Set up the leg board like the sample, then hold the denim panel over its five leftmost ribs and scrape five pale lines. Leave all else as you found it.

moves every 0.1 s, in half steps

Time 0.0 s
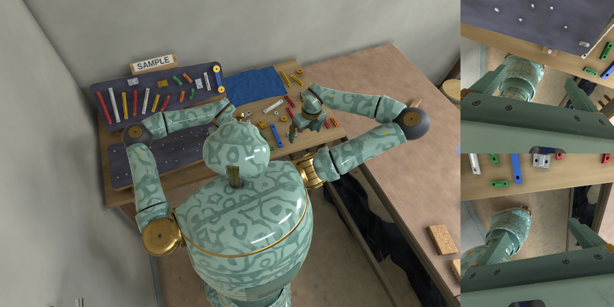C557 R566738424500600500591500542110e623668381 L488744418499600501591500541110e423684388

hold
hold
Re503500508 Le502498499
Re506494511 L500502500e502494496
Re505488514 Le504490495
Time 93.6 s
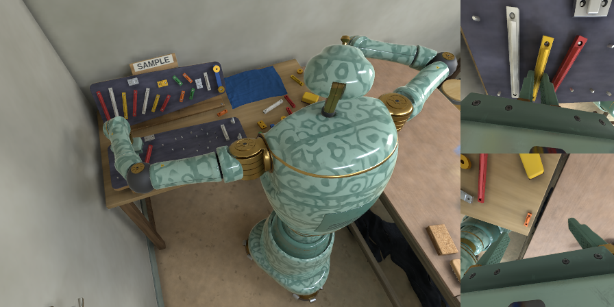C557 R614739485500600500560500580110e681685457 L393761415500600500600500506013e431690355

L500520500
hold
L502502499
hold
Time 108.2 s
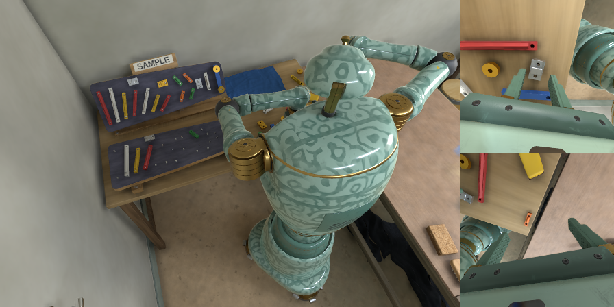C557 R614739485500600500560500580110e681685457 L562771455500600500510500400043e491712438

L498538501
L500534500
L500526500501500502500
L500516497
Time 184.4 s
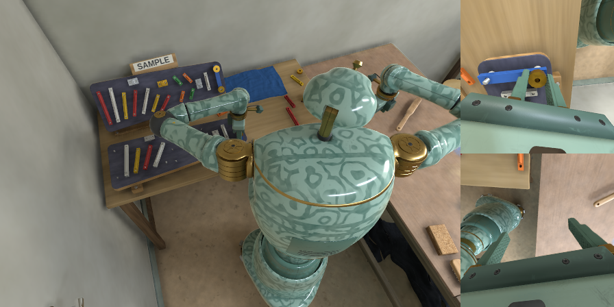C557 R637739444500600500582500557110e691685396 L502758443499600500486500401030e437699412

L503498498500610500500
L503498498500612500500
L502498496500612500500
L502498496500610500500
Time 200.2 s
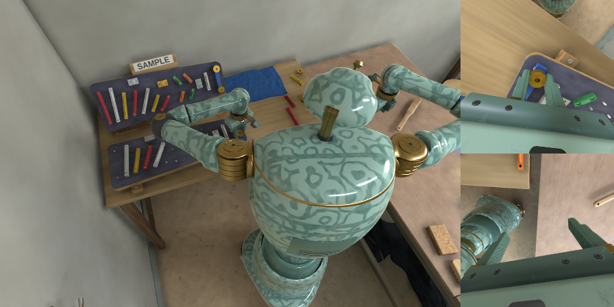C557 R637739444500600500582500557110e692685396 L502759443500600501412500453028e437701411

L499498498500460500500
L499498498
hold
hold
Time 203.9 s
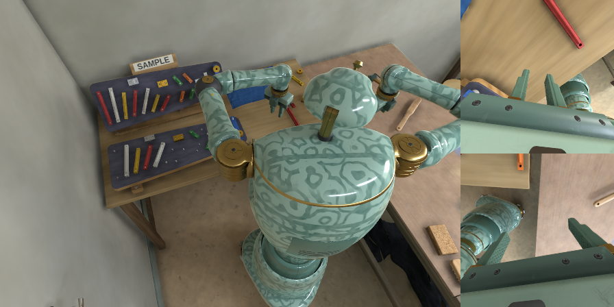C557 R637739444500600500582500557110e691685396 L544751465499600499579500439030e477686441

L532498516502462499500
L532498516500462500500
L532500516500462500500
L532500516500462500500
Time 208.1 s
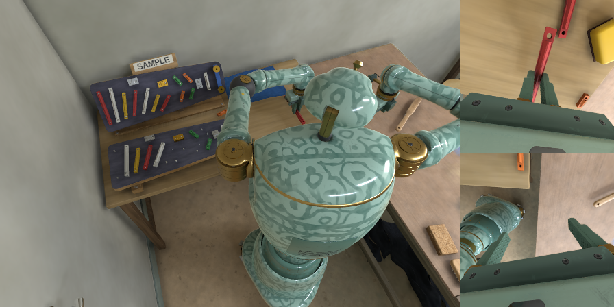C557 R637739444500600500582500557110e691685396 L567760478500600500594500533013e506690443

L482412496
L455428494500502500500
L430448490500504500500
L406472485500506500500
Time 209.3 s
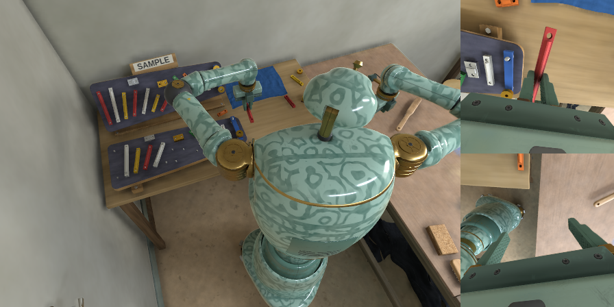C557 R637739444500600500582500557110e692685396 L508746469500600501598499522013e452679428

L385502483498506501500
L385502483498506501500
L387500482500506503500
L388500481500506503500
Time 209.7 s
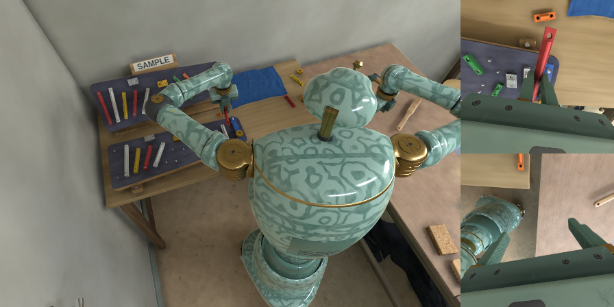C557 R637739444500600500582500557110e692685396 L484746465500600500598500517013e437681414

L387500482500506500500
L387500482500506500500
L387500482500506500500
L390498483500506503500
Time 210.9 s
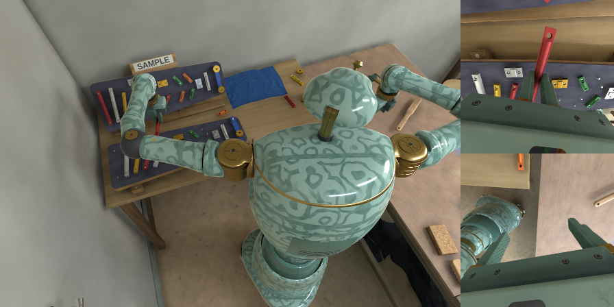C557 R637739444500600500582500557110e692685396 L412746454500600500600500503013e422685383

L399504485501506502500
L430520490
L462532496
L484524499
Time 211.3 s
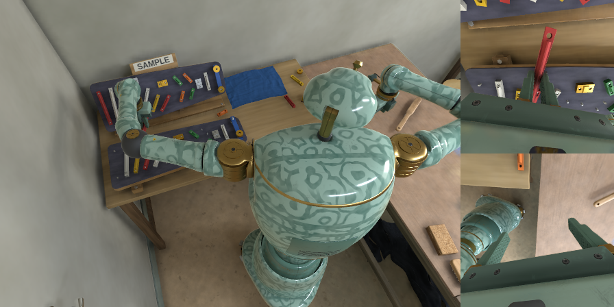C557 R637739444500600500582500557110e692685396 L399751452500600500600500501013e422687384

hold
hold
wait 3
L503498500
hold
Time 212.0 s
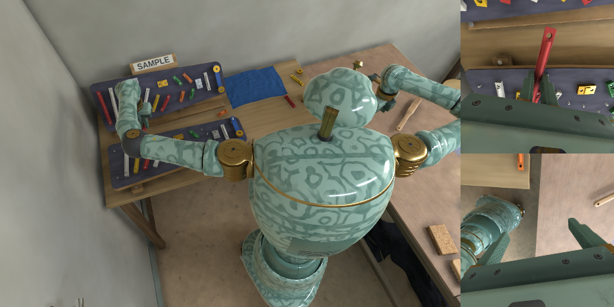C557 R637739444500600500582500557110e691685396 L399751452500600501600500501013e422687384

hold
L500500500
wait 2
B502500504
B506501517
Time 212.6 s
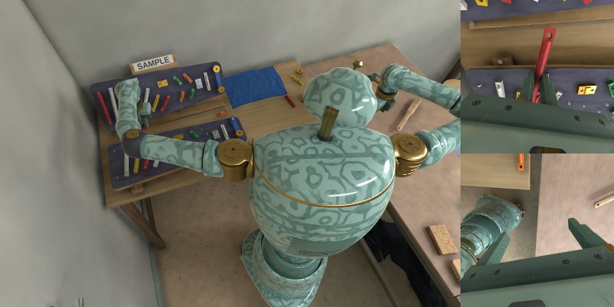C557 R636739445500600500582500558110e691685397 L398751451500600501600500502013e422687384

B512502535
B517503551
B521503561
B523503564
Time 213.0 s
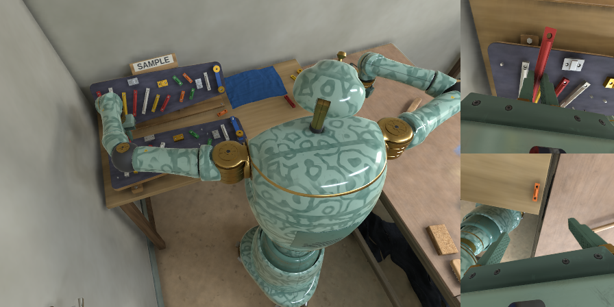C557 R618739463500600500572500570110e682685421 L382751433500600500598500518013e417687372

B522503562
B519503554
B514502540
B508501522
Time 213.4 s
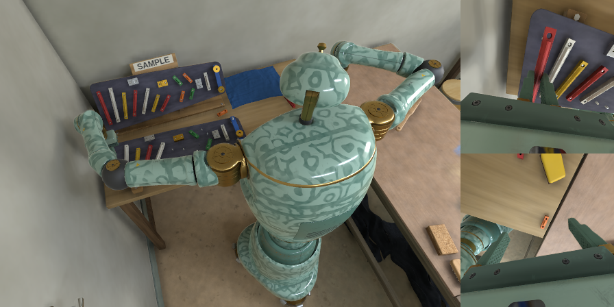C557 R599739478500600500561500579110e667685448 L370752414500600501595500532013e414687357

hold
hold
hold
hold
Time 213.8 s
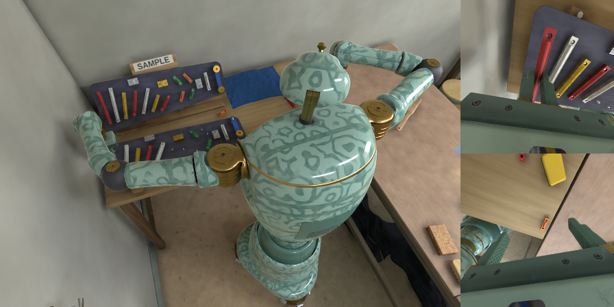C557 R599739478500600500561500579110e666685450 L370751413500600500595500532013e413687356

hold
hold
hold
L502516499
L503532498500502500500
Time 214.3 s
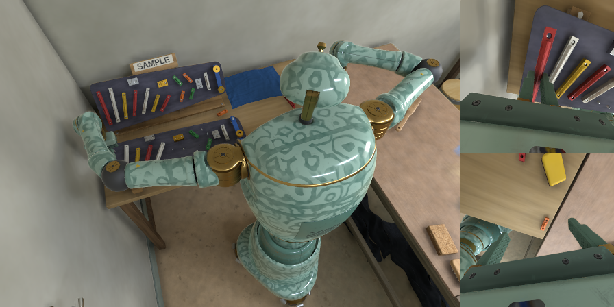C557 R599739478500600500561500579110e666685450 L370753413500600500595500532013e413687356

L503540498
L502538496500502500500
L500530497
L502522499
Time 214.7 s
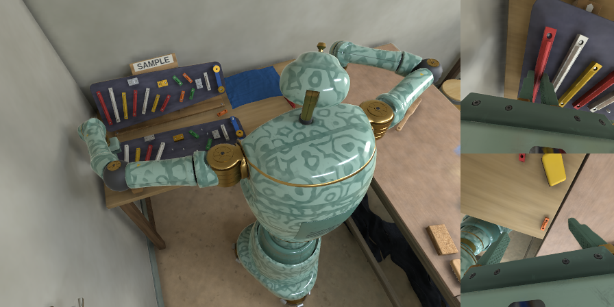C557 R599739478500600500561500579110e666685450 L371761413500600500595500531013e413689357

L502518499
L502516499
hold
L502502499
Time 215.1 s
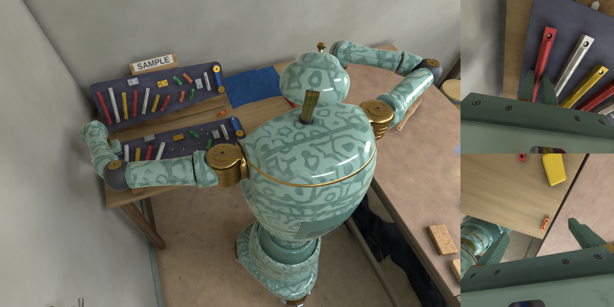C557 R599739478500600500561500579110e666685450 L371764413500600500595500531013e413690358

hold
hold
L500498500
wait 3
L502500499500500500514
hold
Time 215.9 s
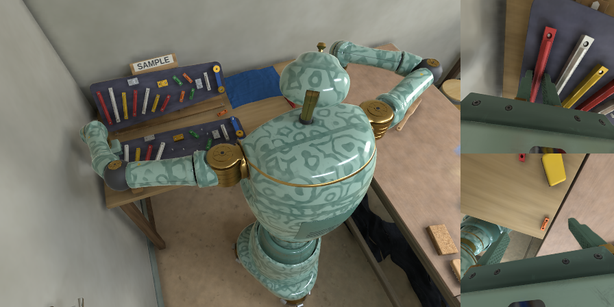C557 R599739478500600500561500579110e666685450 L371764413500600500595500531027e413690358

hold
hold
R503500498500504500460 L499488498
R511500494500512500460 L500464500
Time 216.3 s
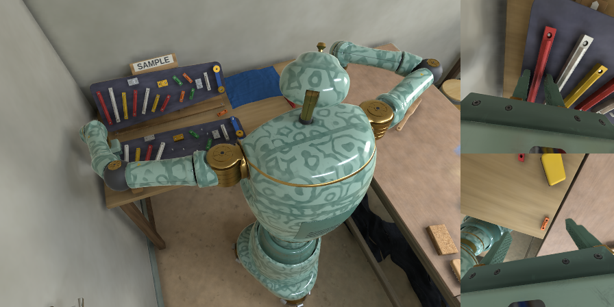C557 R600739478500600500563500578086e666685449 L371762413500600500595500531027e413689357

R518500491500520500460 L500440500
R525500486500528500460 L502422499
R528500484500534500500 L504414499
R530502483500536500500 L511412502
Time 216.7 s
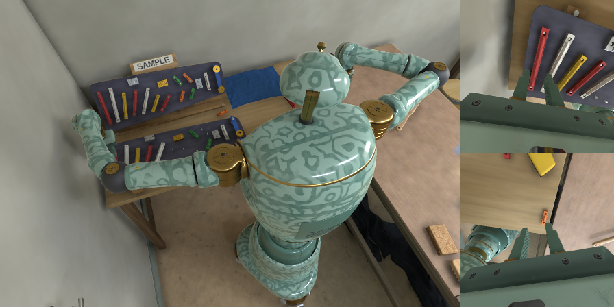C557 R605739475500600500578499562031e670685445 L371746413500600501595500531027e414686354

R528506484498536501500 L524420505500504500500
R526510488498536501500 L550438510500512500500
R524514489500536500500 L575458517499518498500
R523520488500534500500 L596480521499522498500
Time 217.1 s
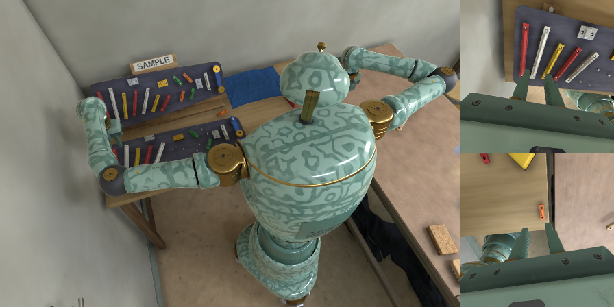C557 R611742473500600500592500539031e674685439 L383734416499600500598501522027e414684350

R522532489500526500500 L605494524499524498500
R518556491500514500500 L610500523499524498500
R512574493 L610502523499524498500
R506582498 L610502523499524498500
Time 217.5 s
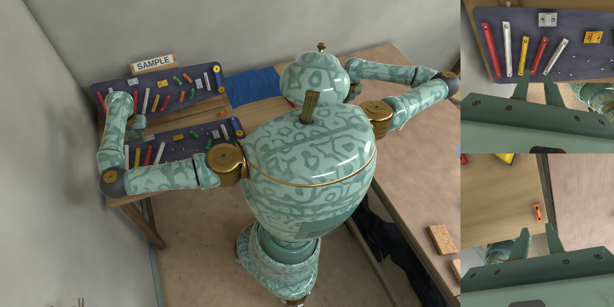C557 R614755471500600500595500531031e676687435 L406733421499600500600501504027e414684349

R502578499 L612502523500524497500
R500564500 L612502523500524497500
R500544500501500502500 L610502523499524498500e494492539
R500520500 L610502523499524498500
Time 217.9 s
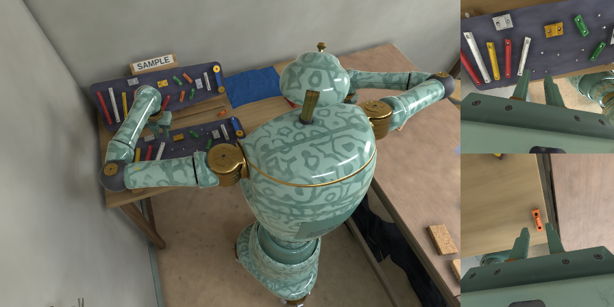C557 R614768471500600500595500531031e675690437 L429733426498600500599502487027e414684354

L610500523500524497500
L606504521499524496500
L588510517500520497500
L556526511499512498500
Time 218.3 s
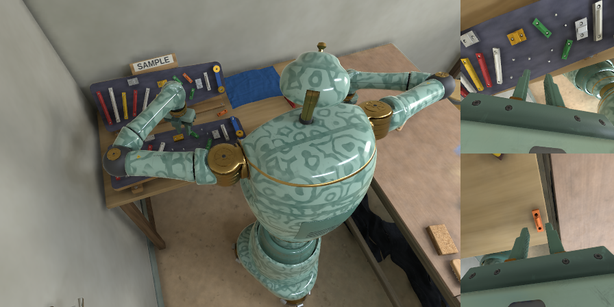C557 R614768471500600500595500531031e674690437 L449735430499600500596501472027e413683366

L529532506
L511520502
hold
L502500499502500499500
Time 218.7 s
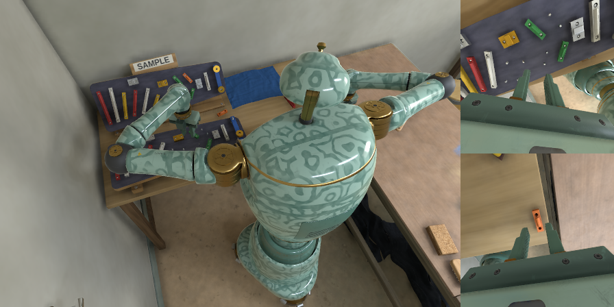C557 R614767471500600500595500531031e674690437 L451739431500600500596500471027e414684369

hold
L499498498
R502506499
R503522498499498498500
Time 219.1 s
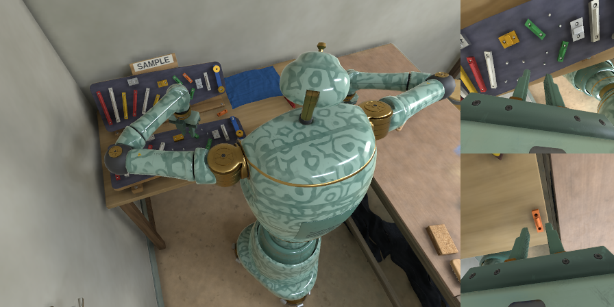C557 R614769471500600500595500531031e675690437 L451739430500600500596500471027e414684368

R502534496
R500538497
R502536499500498500500 L500500500
R502532499
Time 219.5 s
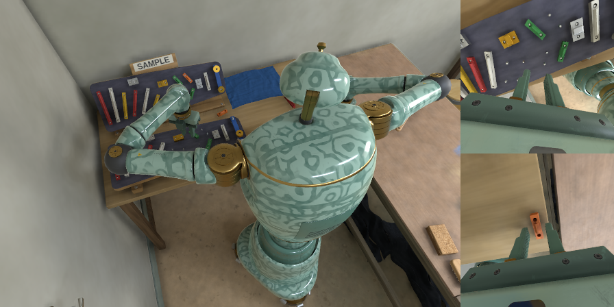C557 R615777470501600499595500532031e673693439 L451739430500600500596500471027e414684368

R500524500
R500512500
hold
hold
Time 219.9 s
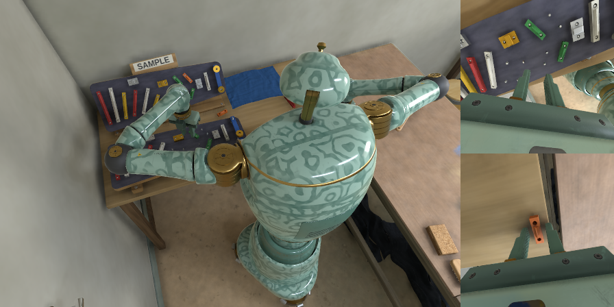C557 R614779470501600499595500533031e673694440 L451739431500600500596500471027e414684368

R502498499502500499469
hold
R500500500500500500500
hold
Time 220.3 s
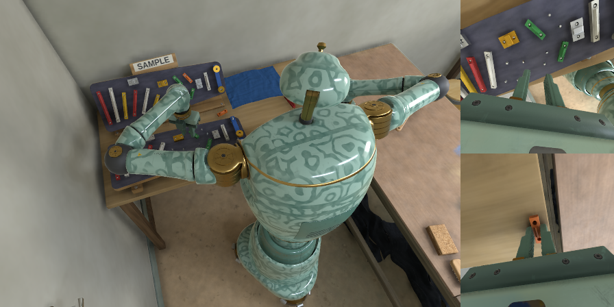C557 R615779470501600500595499533013e673694440 L451739430500600500596500471027e414684368

hold
hold
R499474498
R500448497
R500428497
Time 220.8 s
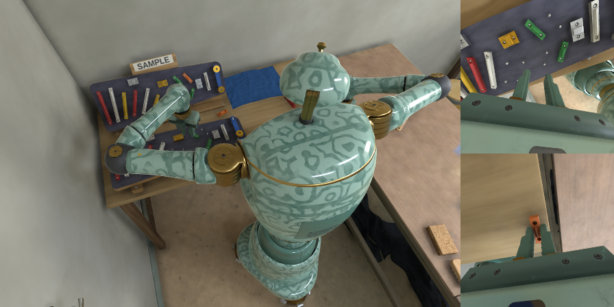C557 R615774470501600500595499533013e674692438 L451739431500600500596500471027e414684368

R502420499
R500416500
R493416500
R476424508
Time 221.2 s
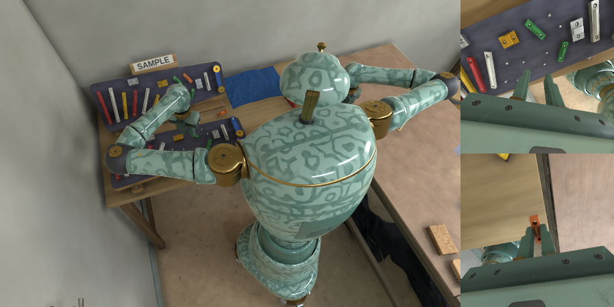C557 R614756471501600500595499532013e676688435 L451739430500600500596500471027e414684368

R458436517
R433458527499502498500e455492571
R414478535500504500500
R404492539500504500500
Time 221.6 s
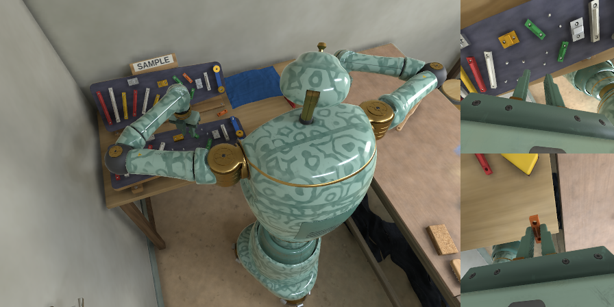C557 R601746476501600500595499531013e667687448 L451739430500600500596500471027e414684368

R403498537
R403498537501504502500
R402498539
R403498540501504502500
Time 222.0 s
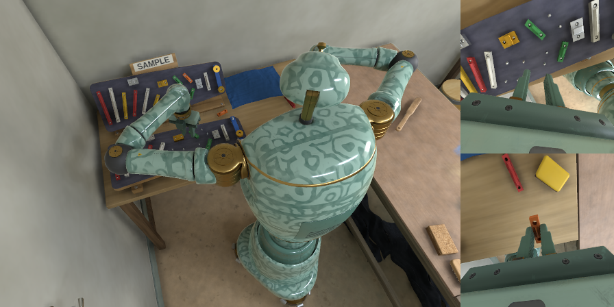C557 R580746485502600499596499529013e649687464 L451739431500600500596500471027e414684368

R403500540
R403500540502504503500
R402500539
R402498539501502502500
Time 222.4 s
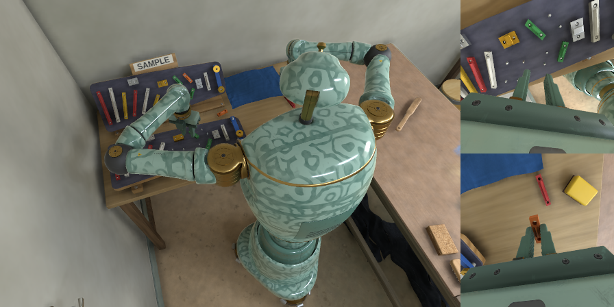C557 R559746493501600500597499526013e628687474 L451739431500600500596500471027e414684368

R403500540501504502500
R404502539
R412506536502504503500
R438520524
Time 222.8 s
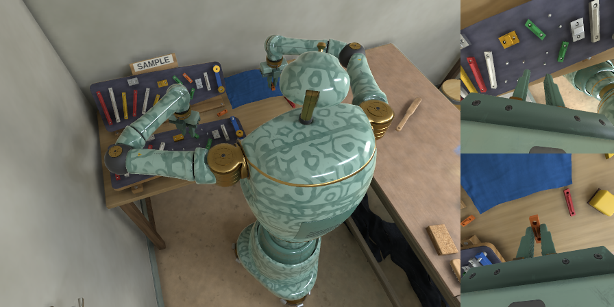C557 R539747501501600500597499524013e607687477 L451739431500600500596500471027e414684368

R470532513
R492524506
R498510501
hold
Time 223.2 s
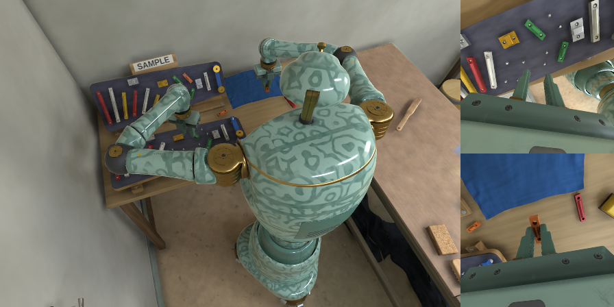C557 R535751503500600501597500523013e602690476 L451739431500600500596500471027e414684368

hold
hold
B499500507
B497501519
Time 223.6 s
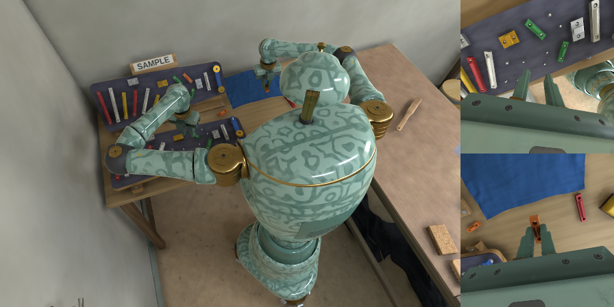C557 R534752503500600500597500524013e602690477 L451739430500600500596500471027e414684367

B494502533
B491503546
B489503557
B488503565
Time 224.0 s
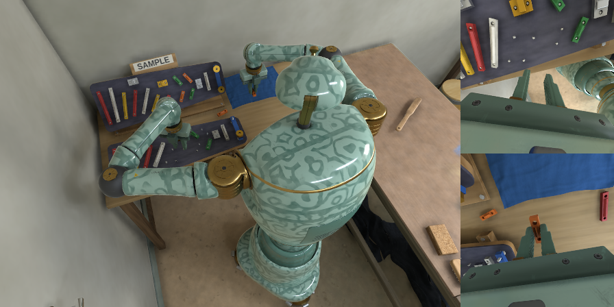C557 R516752495500600500593500536013e587690478 L443739412500600500599500484027e414684346

B487504571
B486504575
B486504576
B487503574
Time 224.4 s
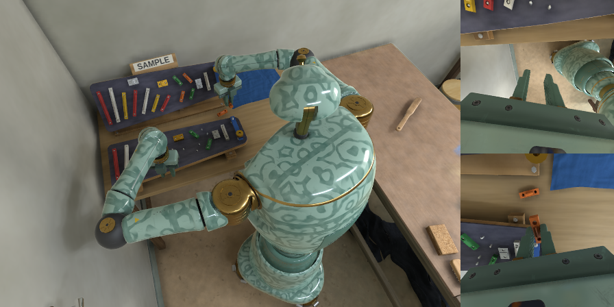C557 R488751477500600500583500556013e561690476 L435739380500600500600500506027e422684309

B488503569
B489503561
B490503552
B492503541
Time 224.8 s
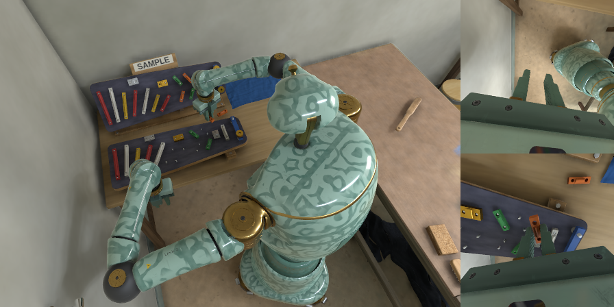C557 R468751458500600501571500570013e540690470 L434739353500600500597500524027e434684280

B495502528
B498501513
hold
hold
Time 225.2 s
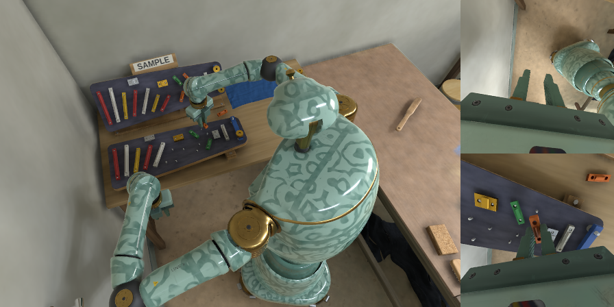C557 R463751452500600501568500574013e534690468 L435739345500600500596500529027e438684273

hold
R502498499
hold
hold
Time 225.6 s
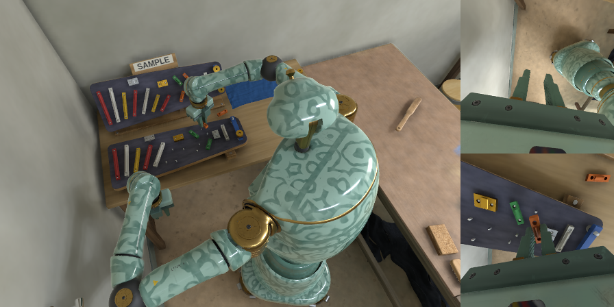C557 R464751452500600500568500574013e535690468 L435739345500600500596500529027e438684273

R501518502
R501536502
R501546502500498497500
R500544500
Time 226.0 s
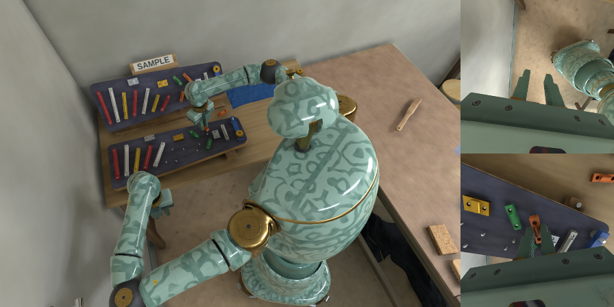C557 R464759453501600500567499574013e534694467 L435739345500600500596500529027e438684273

R502536499
R502526499
R501522502
R500518500
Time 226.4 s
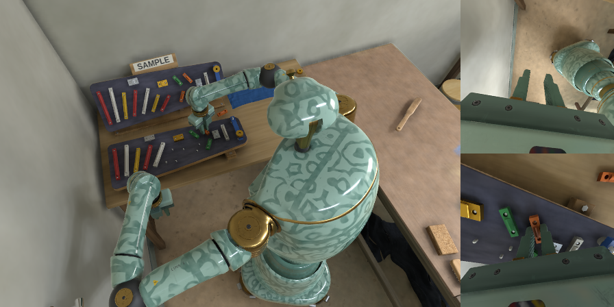C557 R464765453501600500567499574013e534698466 L435739345500600500596500529027e438684273

R500510500
hold
hold
R500500500
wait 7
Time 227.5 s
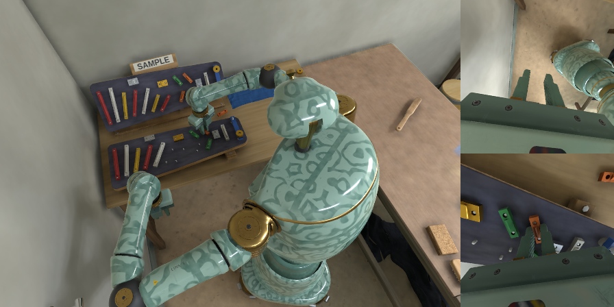C557 R464765453501600501567499574013e534698466 L435739345500600500596500529027e438684273

R500500500500500500514
hold
hold
R502498499
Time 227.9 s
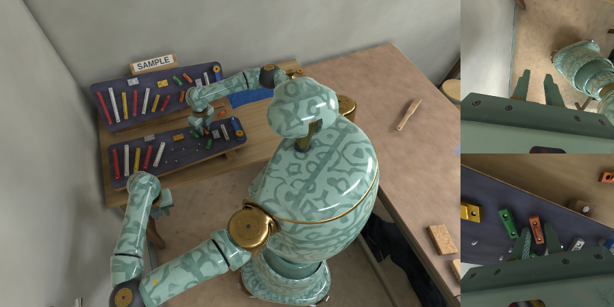C557 R464766453501600500567499574027e533699466 L434739345500600500596500529027e438684273

hold
R503482500
R505458504500500500503
R520444513
